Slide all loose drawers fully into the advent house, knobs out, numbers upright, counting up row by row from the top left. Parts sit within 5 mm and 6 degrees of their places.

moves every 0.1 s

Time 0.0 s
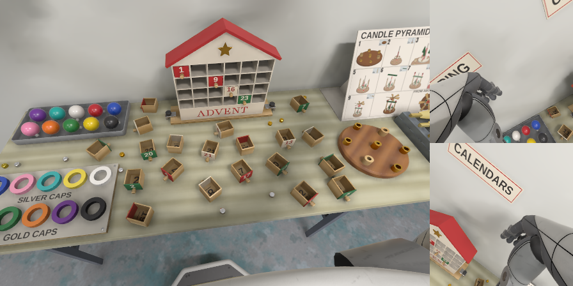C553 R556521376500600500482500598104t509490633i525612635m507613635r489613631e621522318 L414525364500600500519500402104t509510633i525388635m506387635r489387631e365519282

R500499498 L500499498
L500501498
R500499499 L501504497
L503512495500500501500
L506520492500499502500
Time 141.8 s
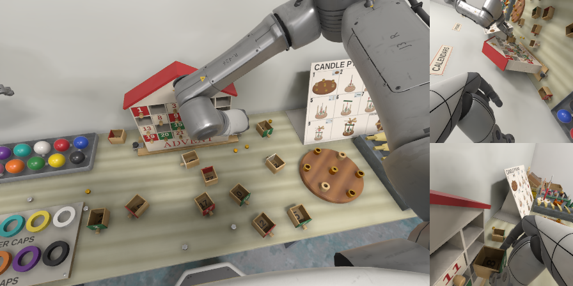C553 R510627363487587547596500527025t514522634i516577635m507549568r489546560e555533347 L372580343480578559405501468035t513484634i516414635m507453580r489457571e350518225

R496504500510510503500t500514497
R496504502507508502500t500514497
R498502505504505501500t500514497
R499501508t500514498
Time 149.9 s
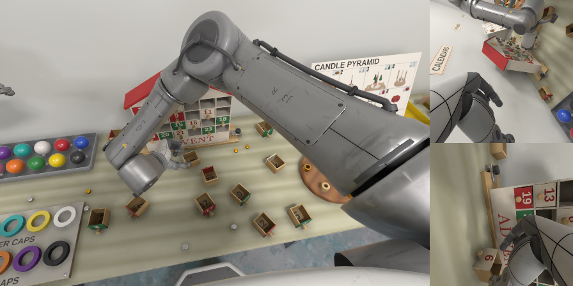C553 R474655350563572529458500591029t513519634i516582635m507547580r489544571e504549332 L372580344480578560405501468035t513484634i516414635m507453580r489457571e351519225

R502515499t501508500i500490500e505522502
R501508499t501503500i500499500e503513501
Rt499501499i500496499m500500499
Rt500506499i501490498m500500497r500500497
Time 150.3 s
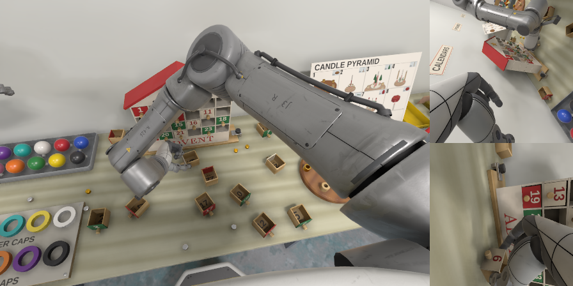C553 R474658350563572529458500591026t514521634i516579635m507547580r489544571e505554332 L372580344480578560405501468035t513484634i516414635m507453580r489457571e351518225

Rt500511498i502486497
Rt500512498m500500497r500500497
Rt501515497i501486497m500500497r500500497
Rt501515497m500500497r500500497
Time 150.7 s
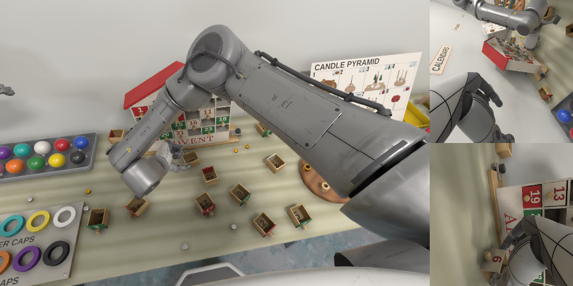C553 R474658350563572529458500591025t514521634i516577635m507547575r489544567e505554332 L372580344480578559405501468035t513484634i516414635m507453580r489457571e351518225

R501499499t501515498m500500497r500500497
Rt501514498m500500497r500501497
Rt501514498m500500497r500501497
R501498499t501514497m500500497r500501497
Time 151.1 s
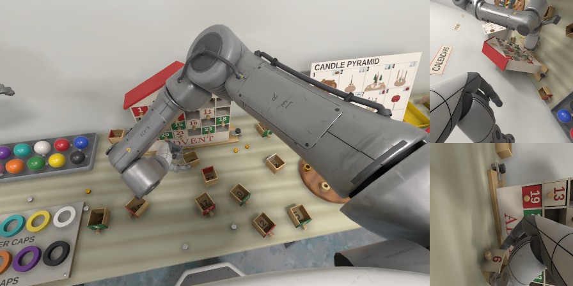C553 R474658350563572529458500591025t514521634i516577635m507547572r489545563e505554332 L372580344480578559405501468035t513484634i516414635m507453580r489457571e351518225

R501491499t501515497m500500497
R502483499t500515497m500500497r500501498
R504471500500497500500t500514497m500501498
R508461499500493501500t500514497m500501498r500502499
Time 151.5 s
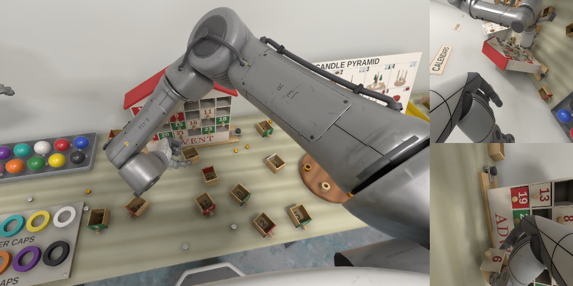C553 R475649350562572531455500589025t514522634i516577635m507548568r489546561e506548333 L372580344481578559405501468035t513484634i516414635m507453580r489457571e351518225

R515452500499486502500t500514497
R522449500499479502500t500514497
R528453500498474502500t500514497e541441510
R530461500497471502500t500514497
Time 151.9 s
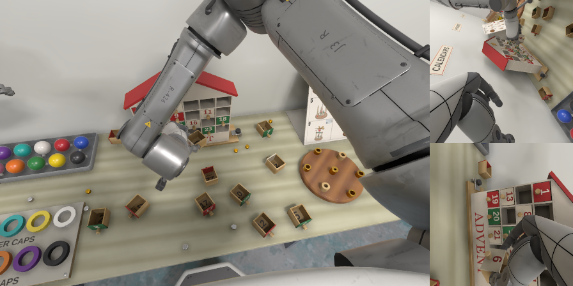C553 R483630351547575547430499571025t514522634i516577635m507548567r489547560e518525337 L372580344481578560405501468035t513484634i516414635m507453580r489457571e351518225

R531469501497471502500t500514497
R531475501497471501500t500514498
R531480501497471501500t500514498
R531484501496471501500t500514498e573476501
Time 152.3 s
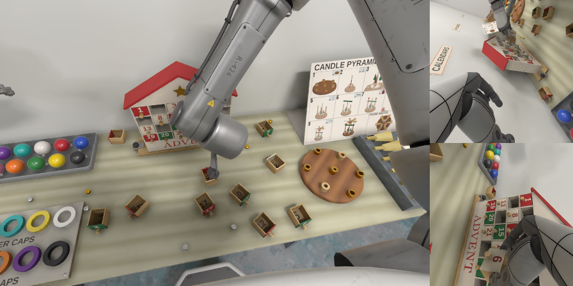C553 R493621352523578559407500536025t514521634i516577635m507548567r489547560e540507339 L372580344481578560405501468035t513484634i516414635m507453580r489457571e351518225

R532485501496471501500t500514497e595488500
R533483503496471501500t500514497e611500492
R532480504496471500500t499514497e606499481
R530477505497471500500t499514497e583491471
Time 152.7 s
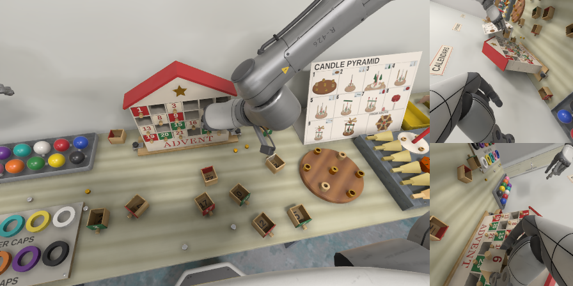C553 R503615352501581559400501500025t514521634i516577635m507548567r489547560e580504335 L372580344481578559405501468035t513484634i516414635m507453580r489457571e350518225

R525478506497475500500t499514497e552485472
R519481508497480500500t499514497e528482477
R512486511497486500500t499514497e510485486
R507492513498492500500t499514497
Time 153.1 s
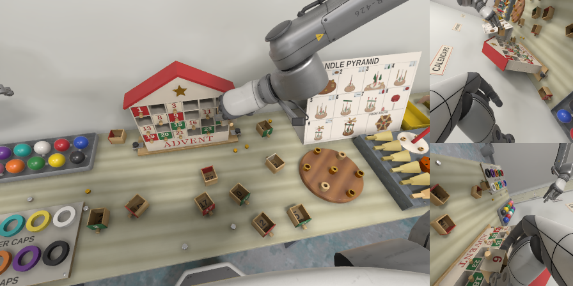C553 R511607356483583554405500469025t514521634i516577635m507548567r489547560e596497325 L371580344481578559405501468035t513484634i516414635m507453580r489457571e350518225

R504496510499497500500t499514497
Rt499514497
Rt499514497
Rt499514497
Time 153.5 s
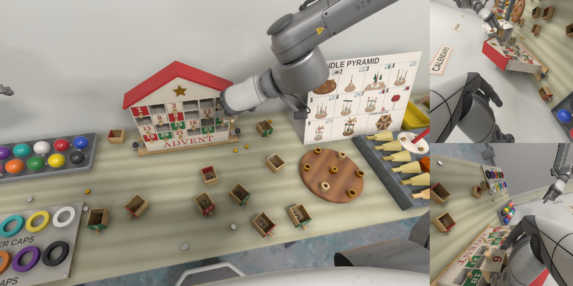C553 R511606357482583553405500467025t514521634i516577635m507548567r489547560e595496324 L371580344480578559405501468035t513484634i516414635m507453580r489457571e350518225

Rt499514498
R500500503t499514498
R500500506t499514497
R500500508t499515497
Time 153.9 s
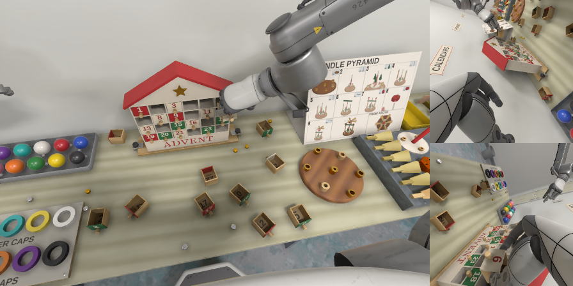C553 R511606359482583553405500468025t514521634i516577635m507548567r489547560e595496325 L371580344480578559405501468035t513484634i516414635m507453580r489457571e350518225

R500500509t499515497
R500499508501500500500t499514497
R500498506t498514497i502486497
Rt498514497
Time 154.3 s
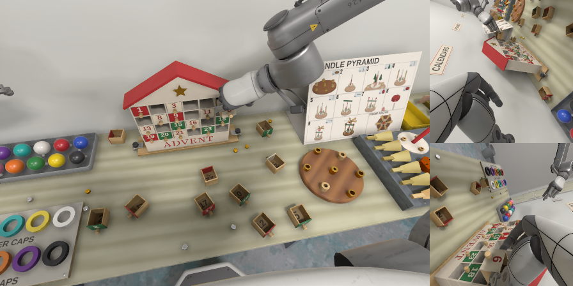C553 R510606362482583554405501468025t514521634i516577635m507548567r489547560e593496326 L371580344480578559405501468035t513484634i516414635m507453580r489457571e350518225

R501498501501501500500t498514497
R500499500505505501500t498514497e511513503
R498501500508508503500t498514497
R498505500509510503500t498514497
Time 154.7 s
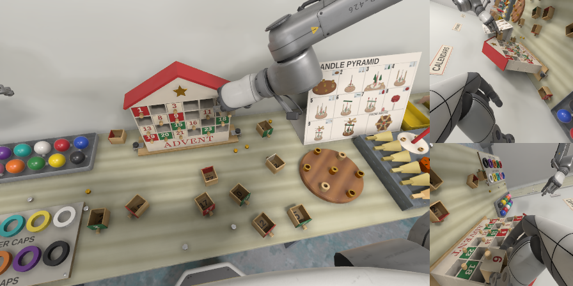C553 R510607363485578561403501475025t514521634i516577635m507548567r489547560e598501326 L372580344481578559405501468035t513484634i516414635m507453580r489457571e350518225

R497505500510509503500t498514497
R497503502508507502500t498514497
R497501505505505502500t498514497
R498501508t498514497
